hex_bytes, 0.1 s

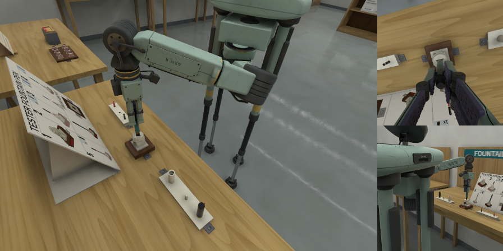R -146 421 489, 0 100 0, 42 0 -91, 14. Camera 569, 4 67 74, 100 -6 0

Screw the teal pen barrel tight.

80180080C7FE8018CCC25
